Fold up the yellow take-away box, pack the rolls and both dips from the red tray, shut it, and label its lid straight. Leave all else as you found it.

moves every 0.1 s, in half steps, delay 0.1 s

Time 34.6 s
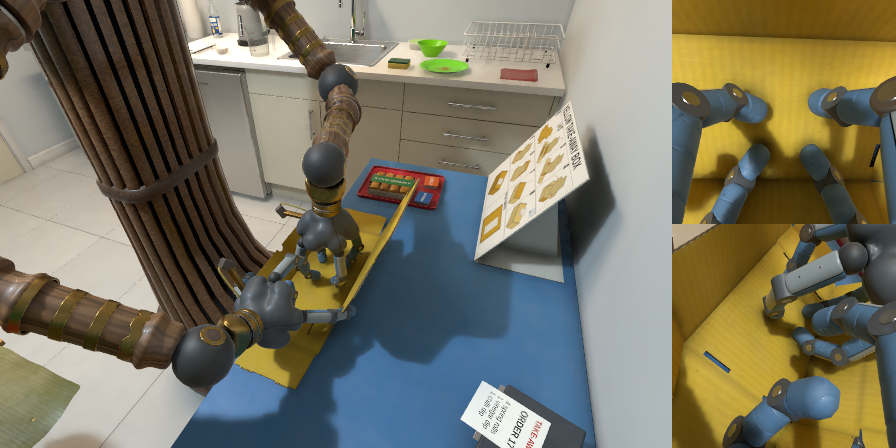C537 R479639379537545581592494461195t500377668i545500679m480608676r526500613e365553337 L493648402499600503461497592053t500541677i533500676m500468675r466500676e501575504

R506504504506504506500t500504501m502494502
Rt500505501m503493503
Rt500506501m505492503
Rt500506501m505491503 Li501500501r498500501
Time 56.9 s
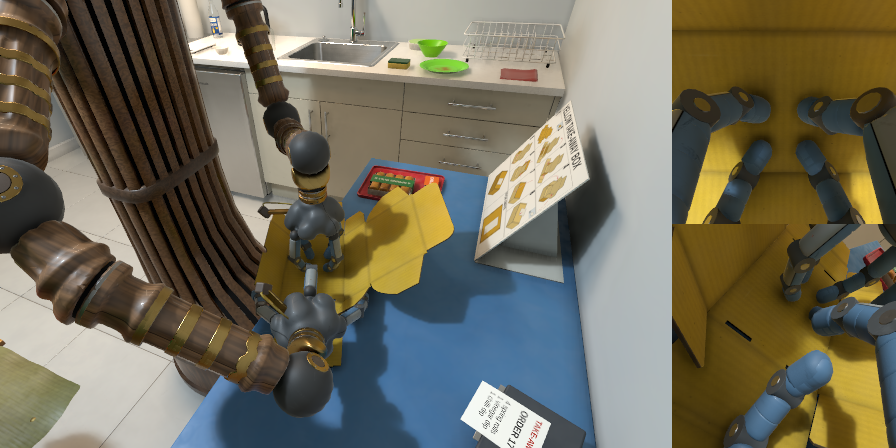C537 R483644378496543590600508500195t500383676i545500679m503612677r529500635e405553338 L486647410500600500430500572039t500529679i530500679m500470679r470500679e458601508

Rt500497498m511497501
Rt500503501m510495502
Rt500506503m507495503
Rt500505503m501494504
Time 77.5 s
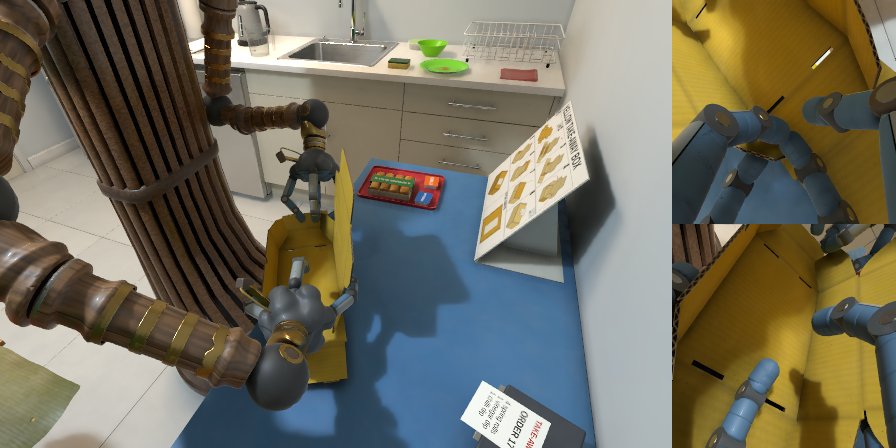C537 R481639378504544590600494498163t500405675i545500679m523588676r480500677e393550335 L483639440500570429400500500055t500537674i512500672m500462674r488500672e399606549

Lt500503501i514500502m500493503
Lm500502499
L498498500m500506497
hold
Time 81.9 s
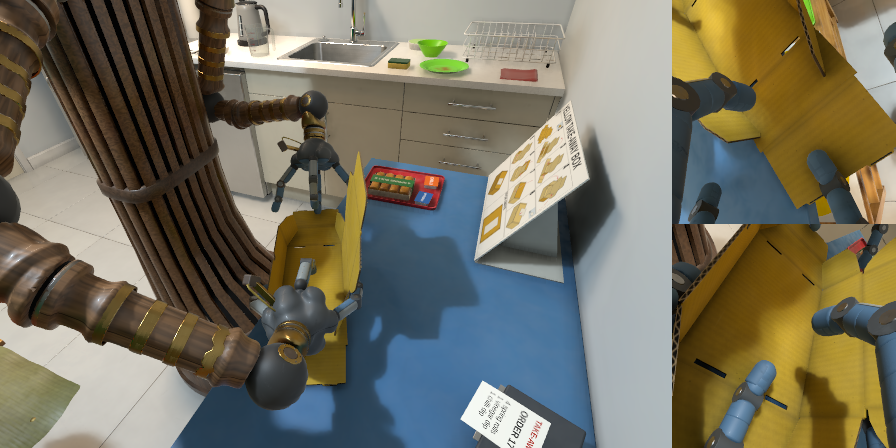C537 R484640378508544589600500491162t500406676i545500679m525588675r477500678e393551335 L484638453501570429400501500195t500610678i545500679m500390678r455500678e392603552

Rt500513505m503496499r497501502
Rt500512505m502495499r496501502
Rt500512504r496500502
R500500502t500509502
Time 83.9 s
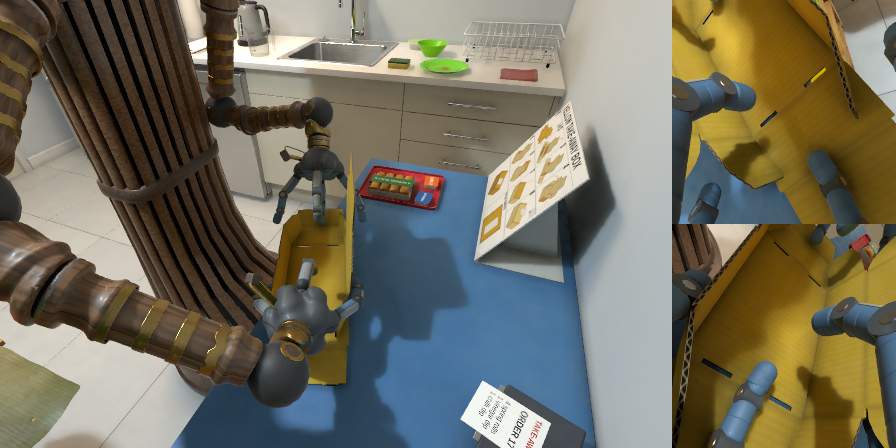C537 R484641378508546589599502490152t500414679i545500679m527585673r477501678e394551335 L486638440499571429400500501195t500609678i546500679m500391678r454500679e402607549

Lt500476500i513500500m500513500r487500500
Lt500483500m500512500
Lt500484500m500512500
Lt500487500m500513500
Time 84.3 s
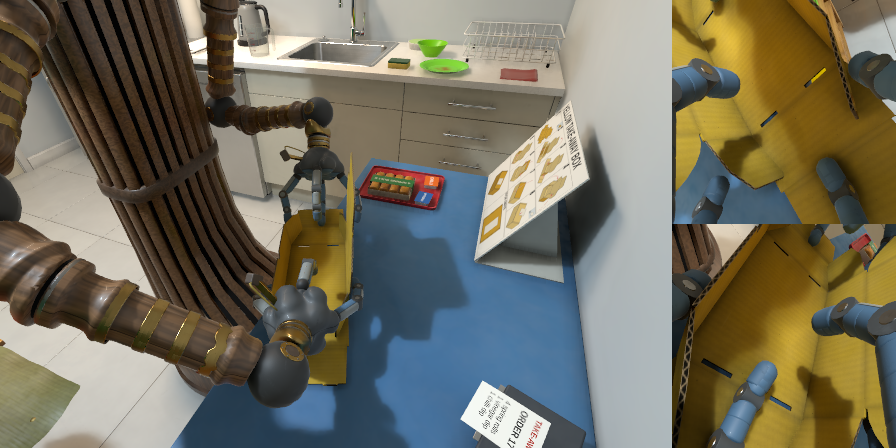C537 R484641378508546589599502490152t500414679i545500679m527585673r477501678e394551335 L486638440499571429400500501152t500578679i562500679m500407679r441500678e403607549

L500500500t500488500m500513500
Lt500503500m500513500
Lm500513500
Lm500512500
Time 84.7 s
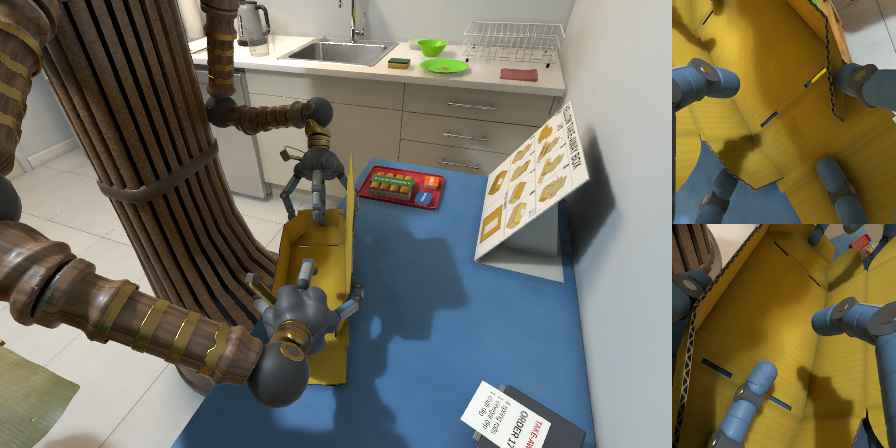C537 R484641378508546589599502490151t500414679i545500679m527585673r477501678e394551335 L486638440499571429400500501128t500571679i562500679m500423679r440500678e403607549

Lm500512500
Lt500490499i488500497m500510499r510500498
Lt500478497i472500493m500523496r527500493
Lt500470495i461500487m500535491r538500487
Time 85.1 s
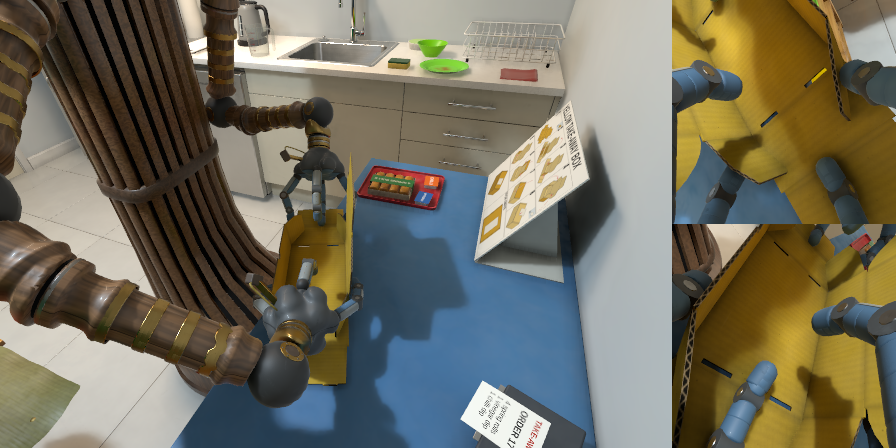C537 R484641378508546589599502490151t500414679i545500679m527585673r477501678e394551335 L486638440499571429400500501113t500569678i555500677m500437678r446500677e403607549

Lt500482496i475500491m500527493r526500491
Rt500501500r498499501 Lt500485497i485500497m500518496r516500497
Rm500497500r496499502 Lt500498501i503500505m500499502r497500505
Rt500499500r495498502 L498498500t500505503i512500508m500489505r488500508
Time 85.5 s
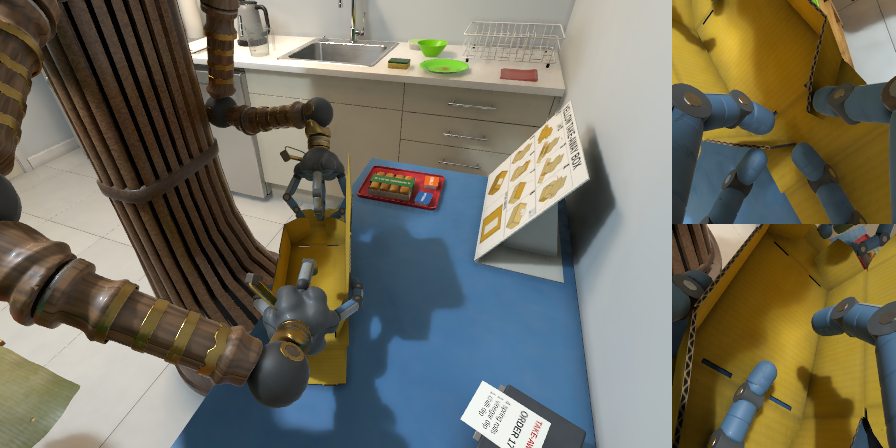C537 R484641378508546589599502490150t500414679i545500679m527584673r476500679e394551335 L486638440499571429400500501059t500543674i524500670m500465673r477500670e403607549

Rt500498500r494499502 Lt500510503i515500507m500484505r485500507
Rr494499501
Rt500500501r494500501 Lt500499501i501500502m501498501r499500502
Lt500498501i499500501m501501501r501500501
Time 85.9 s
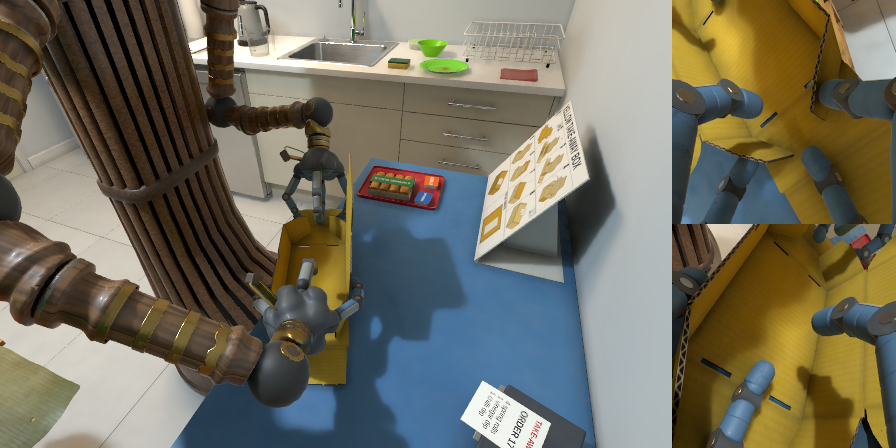C537 R484641378508546589600501490153t500411679i545500679m527584673r475499679e394551335 L486638439499571429400500501082t500552677i538500677m499450677r463500677e403607549

Lt500499501i500500501m501500501r500500501
L500500500
hold
L498500498t500496499i495500498m500507498r505500498
L496502494
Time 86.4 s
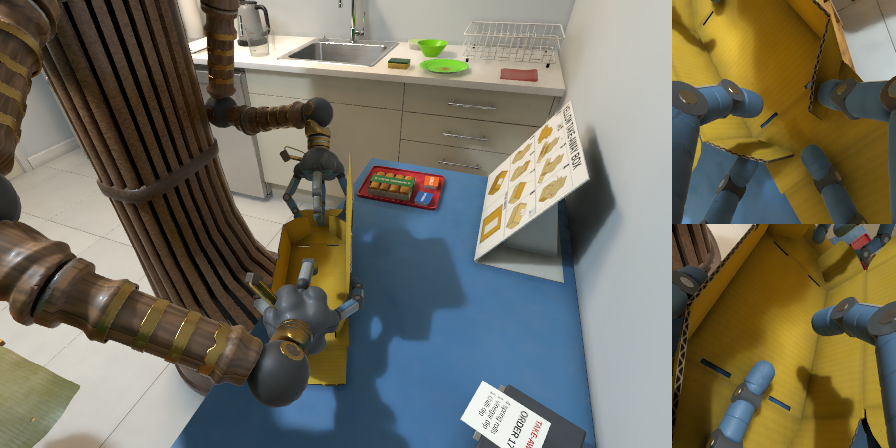C537 R484641378508546589599501490154t500410679i545500679m527584673r475499679e394551335 L486638439499571429400500501081t500551678i537500678m499450678r464500678e403607549

L495504490r505500499
L493504488t500497500i497500500
L493504482m501502500
L494502474498500500500i499500500
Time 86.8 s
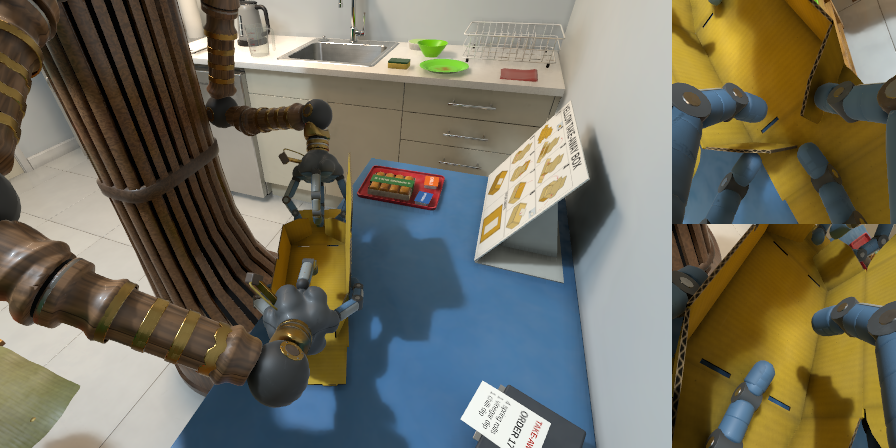C537 R484641378508546588599501490154t500410679i545500679m527584673r475499679e393551335 L485639437500571429400500501071t500546678i532500676m499456677r469500676e404607548

L496502466t500497499i497500499m501503500r503500499
L496502464498500500500t500496499i496500499m501504500r505500499
L498500470498500500500i495500499m501504500r505500499
L499498484t500496500i495500499m501505499r505500499
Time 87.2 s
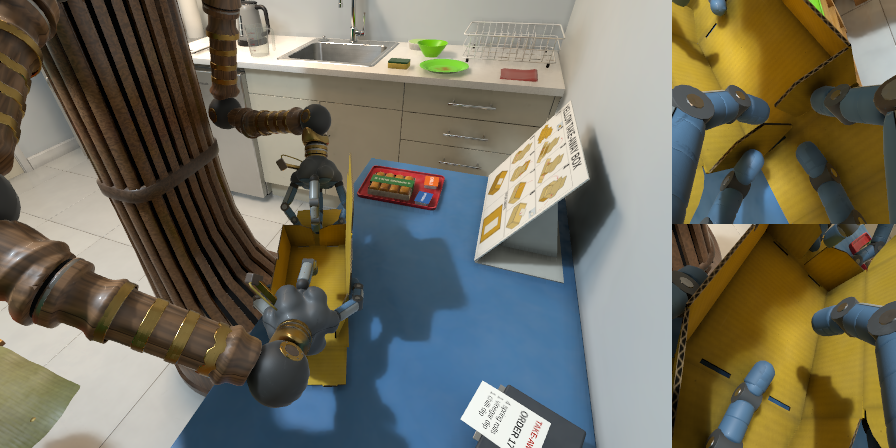C537 R484641378508546588599501490154t500410679i545500679m526584673r475499679e393551335 L485640430499570429400500501064t500543677i530500676m499459676r472500676e407608547

Lt500495499i494500498m501506498r506500498
L498500502498500500500t500495499i493500498m501507498r507500498
Lt500495499i493500498m501507499r507500498
Lt500495499i493500498m501506499r506500498
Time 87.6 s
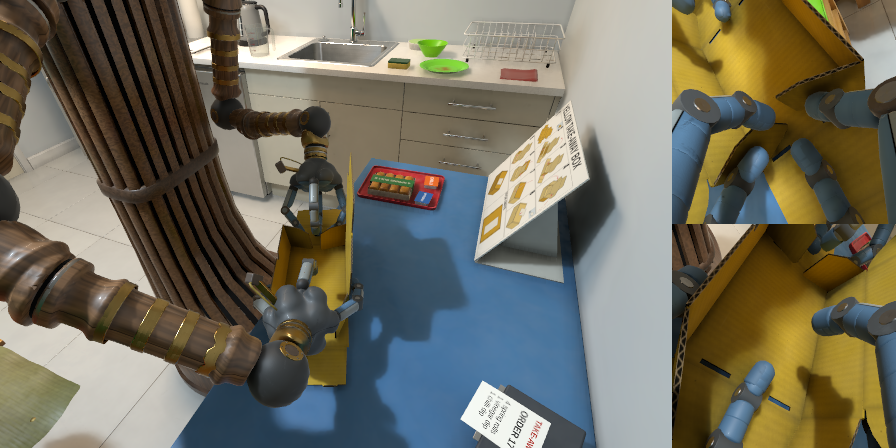C537 R484641378508546588599501490154t500410679i545500679m526584673r475499679e393551335 L485640428500570428400500501051t500537676i523500674m499466674r479500674e408608547

Lt500495499i494500498m501506499r504500498
Lt500495499m501507498r503500498
Lt500495499i496500498m501507498r503500498
Lt500495499i497500498m501506498r503500498
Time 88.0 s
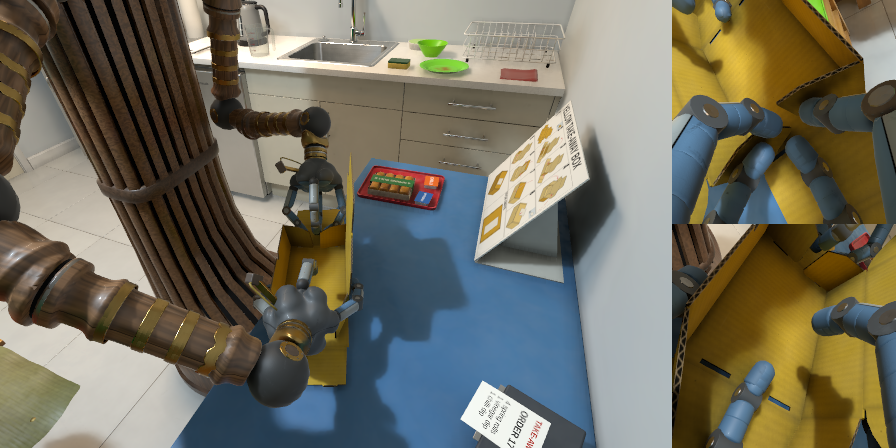C537 R484641378508546588599501490154t500410679i545500679m526584673r475499679e393551335 L485640428500569428400500501036t500530674i515500672m499474673r485500672e408608547

Lt500495499i497500498m501506498r504500498
Lt500495499i497500498m501505498
Lt500496499i497500499m501506498r503500499
Lt500496498i497500498m500505498r503500498
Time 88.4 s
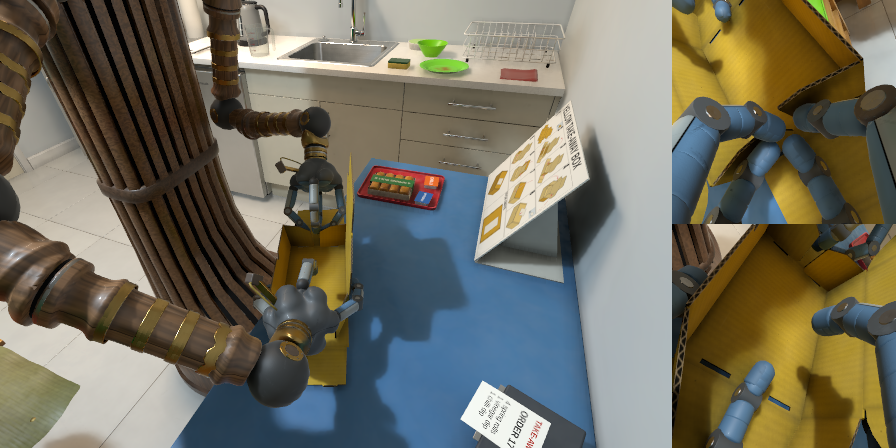C537 R484641378508546588599501490154t500410679i545500679m526584673r475499679e393551335 L485640428500569428400500501022t500524673i512500669m500481671r489500669e407608547

Lt500499500i501500500m500501500r499500500
Lt500504503i507500504m500495504r493500504
Lt500507504i511500506m500491505r489500506
L501492520t500509504i512500506m500488506r488500506
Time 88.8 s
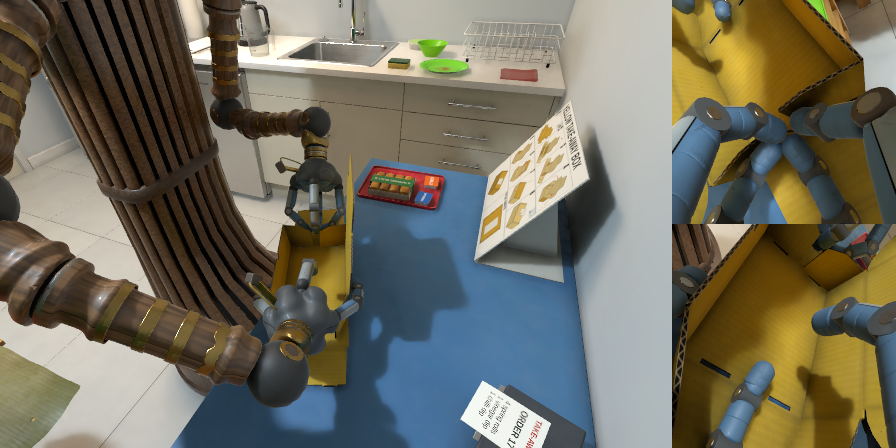C537 R484641378508546588599501490154t500410679i545500679m526584673r475499679e393551335 L485640428500569428400500501020t500523673i514500671m500483671r486500671e407608547

L501478550502500500500t500518504i522500506m501478506r478500506
L501476576506500500500t500521503i534500505m501468505r466500505
L500486592512502499500t500527502i534500503m500469503r466500503
L499498580514510495500m500480501
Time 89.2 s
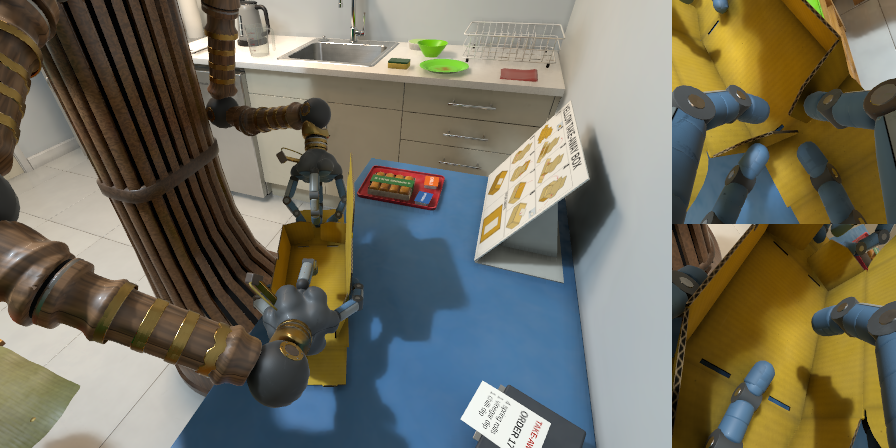C537 R484641378508546588599501490154t500410679i545500679m526584673r475499679e393551335 L485636438500571430400500501060t500541678i537500678m500461678r463500678e403607549

L499504546517520489500
L501506520517526483500
L501506512517530483500
L499508510517530483500
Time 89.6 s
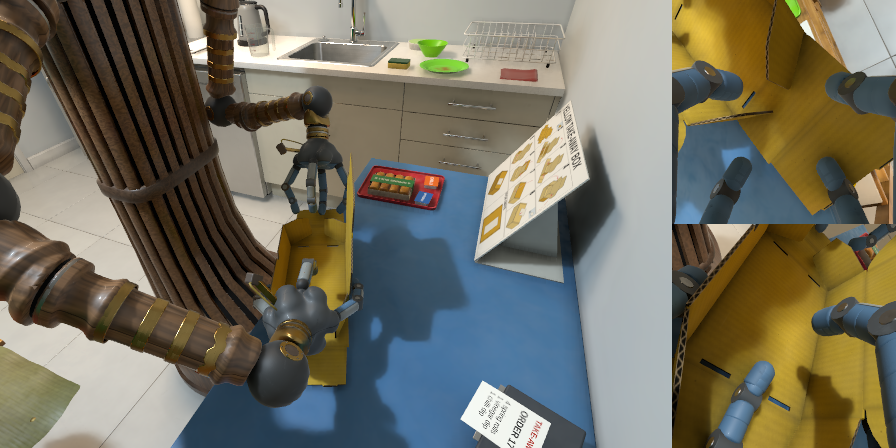C537 R484641378508546588599501490154t500410679i545500679m526584673r475499679e394551335 L485637449498578438401508514098t500559679i559500679m500441679r441500679e403607550

L501508508517530483500
L499506508517530483500
L499506508515528483500
L499508510515528483500
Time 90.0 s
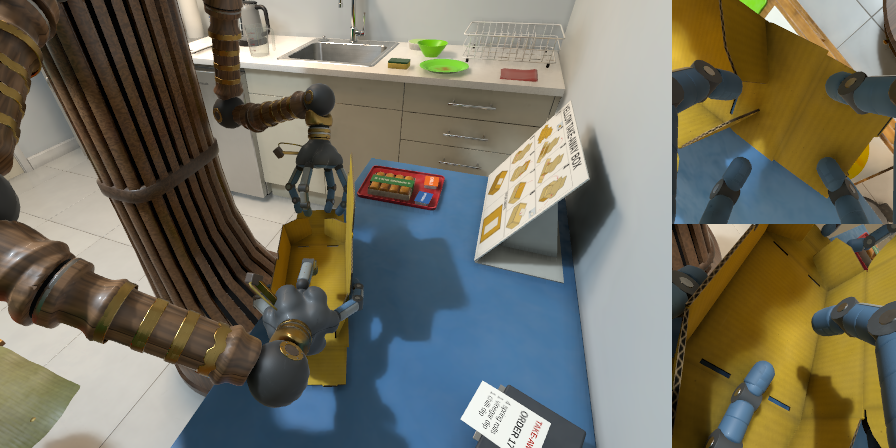C537 R484641378508546588599501490155t500410679i545500679m526584673r475499679e393551335 L485639451496586449409517538099t500559679i559500679m500441679r441500679e410608549

L499508510517530481500
L500506506517528483500
L498506500515526485500
L499504486511520487500
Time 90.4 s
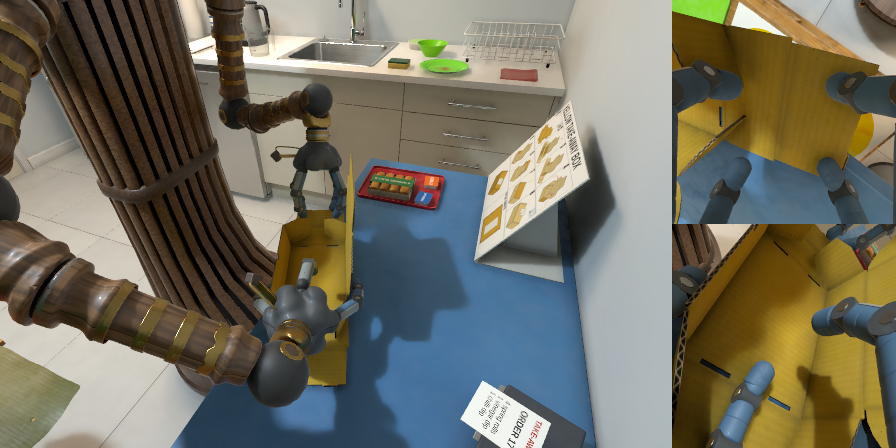C537 R484641378508546588599501490155t500410679i545500679m526584673r475499679e393551335 L485641453498592461422523559099t500559679i559500679m500441679r441500679e414609549

L498502464507510492500
L497500452504504498500
L499500450
L499498450502500500500
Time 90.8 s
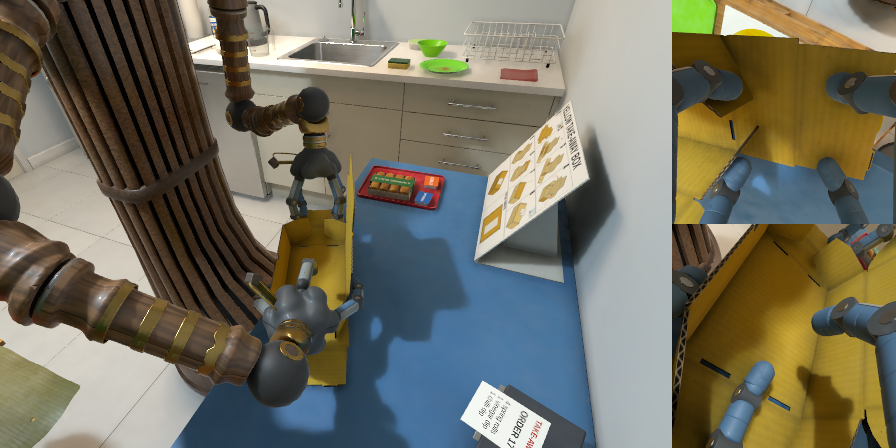C537 R484641378508546588599501490155t500410679i545500679m526584673r475499679e393551335 L485642446500594467430524568099t500559679i559500679m500441679r441500679e421610545

L497498450
L497498450502500500500i501499500m501498500
L499500450i502498500m502497500
L501498460
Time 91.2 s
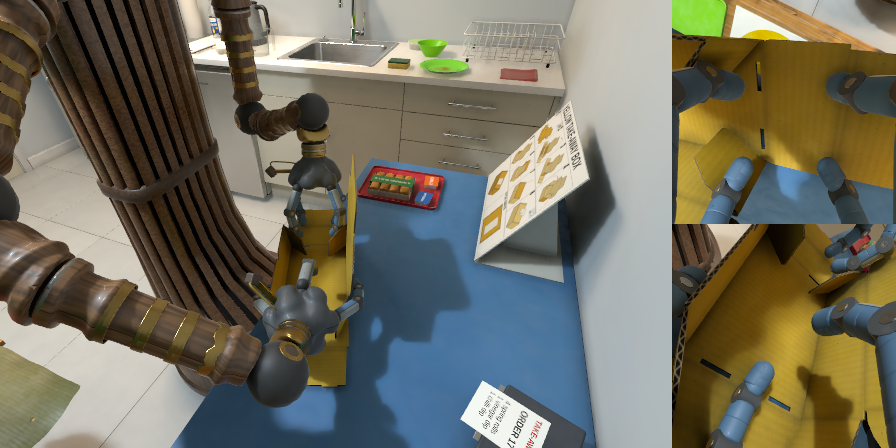C537 R484641378508546588599501490156t500410679i545500679m526585673r475499679e393551335 L485642434500595469430522568097t500559679i558501679m500443679r441500679e432610538

L499498482m501497500
L499498514i503499500m500497500
L499498546i502500501
L499498570496500500500
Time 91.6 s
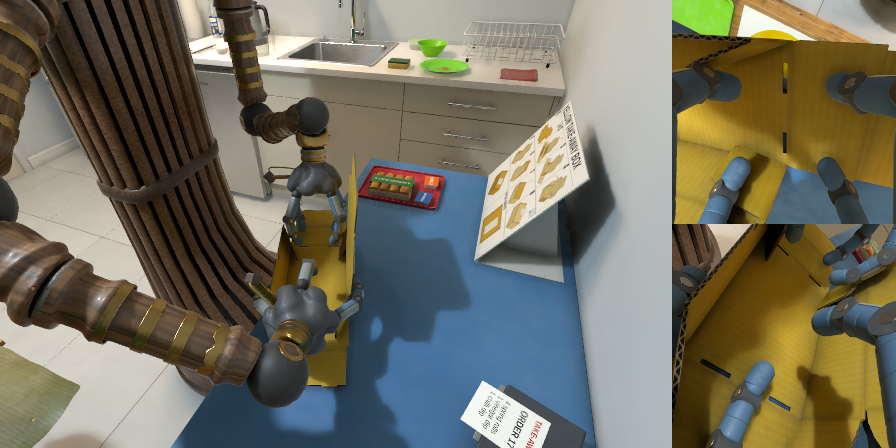C537 R484641378508546588599501490156t500410679i545500679m526585673r475499679e393551335 L485642431500595469430522568099t500559679i559499679m501440679r441500679e433610537

L499498584
L500498584496500500500i500501500
L499498572m499501500
L499498548i499501499
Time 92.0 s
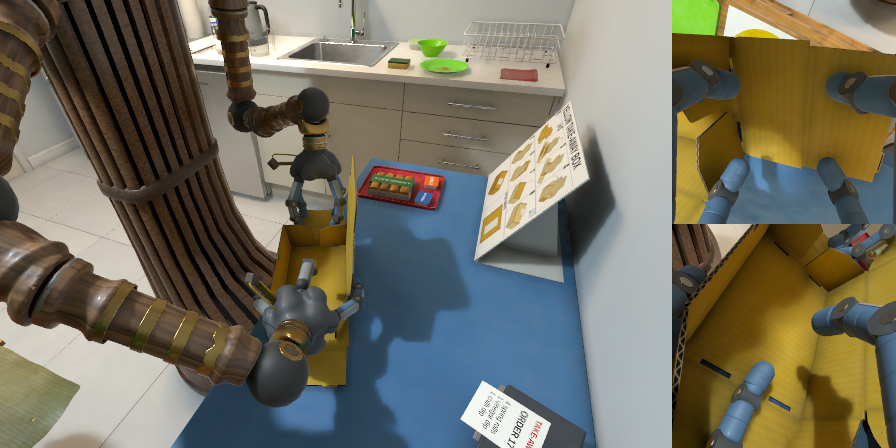C537 R484641378508546588599501490156t500410679i545500679m526585673r475499679e393551335 L485642447500594466430524567101t500559679i561499679m501439679r441500679e420610546

L501500522
hold
hold
hold
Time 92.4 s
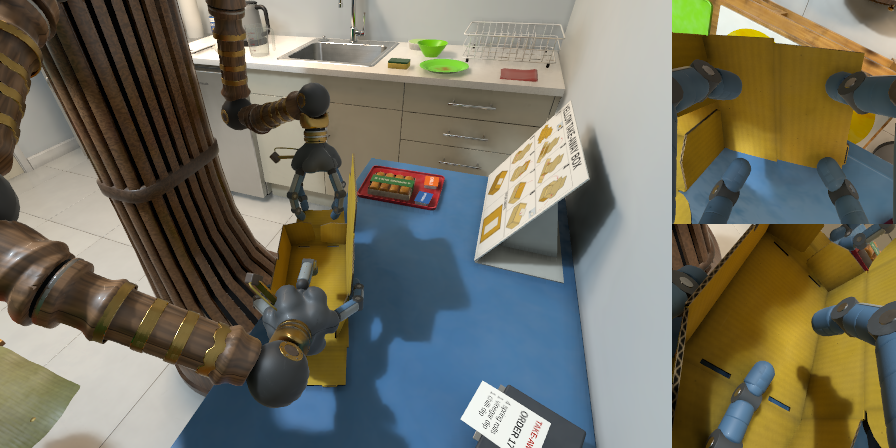C537 R484641378508546588599501490156t500410679i545500679m526585673r475499679e393551335 L485642453500594466430524567100t500559679i560500679m500440679r441500679e416609548

hold
L498500524486500501500t500494500i495500500m500505500r506500500
L499502546474500500500t500489500i489500500m500511500r511500500
Rt500507499r500502500 L496506560468500500500t500488500i489500500m500512500r512500500
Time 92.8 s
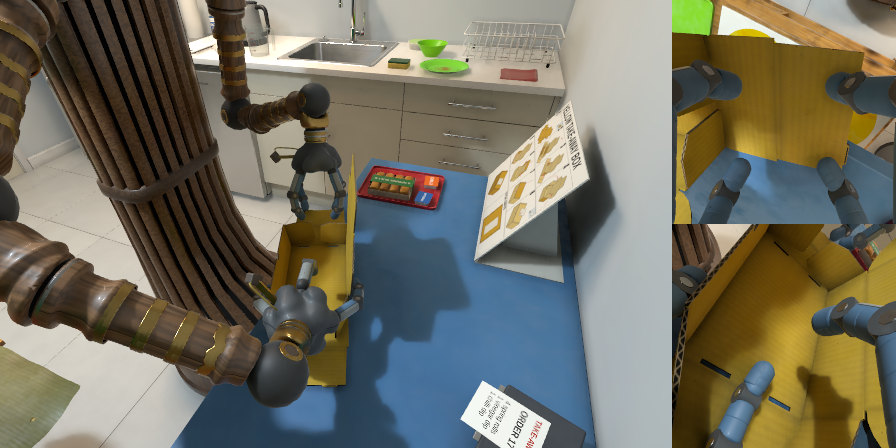C537 R484641378508546588599501490156t500410679i545500679m526585673r475499679e393551335 L485642455500593463430526567097t500558679i559500679m500441679r442500679e413609550

Rt500510498r501503500 L492508562464500500500t500489500i489500500m500512500r512500500e406474532
Rt500511498m501495499 L490512561462500502500t500495500i496500500m500505500r505500500
L488516561462498502500t500496500i496500500m500505500r505500500
Rt500504501m500494499r499500501 L486518561464498500500t500499500i500499500m500501500r501500500
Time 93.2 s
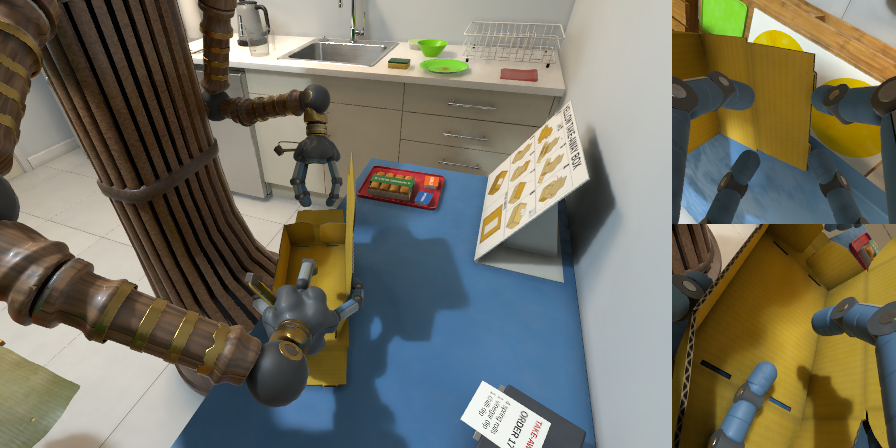C537 R484641378508546588599501490149t500416678i545500679m527585673r476502679e393551335 L484643467499580440430542558070t500544679i546500679m500454679r455500679e394603557

Rt500500503r497498502 L486522561464500500500t500494498i491500498m500509498r509500497
L488536553462500500500t500499500i498500500m500502500r501500500
L491556544464500500500t500498499i497500499m500503499r503500499
L495580522472500500500t500502501i501500501m500498501r497500501
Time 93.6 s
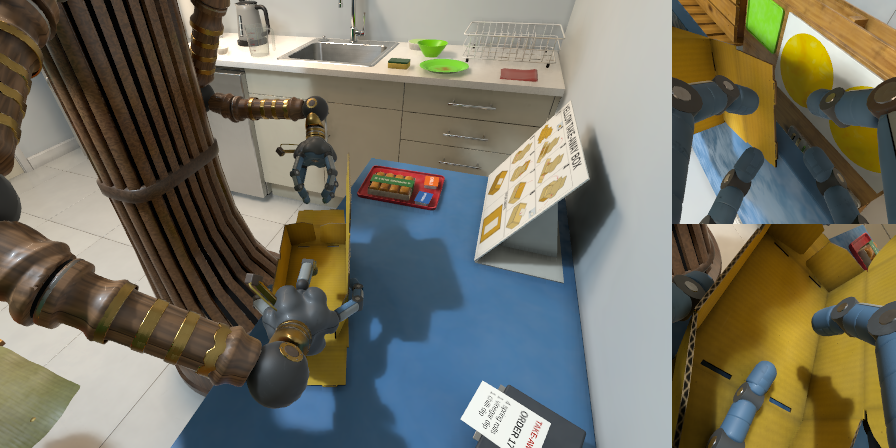C537 R484641378508546589599502490149t500415680i545500679m527583672r476501680e394551335 L481648479499560420430557544060t500540678i541500678m500460678r461500677e381598561

L500590496480498501500r498500501
L500566468
L497532452498500500500
L497496458
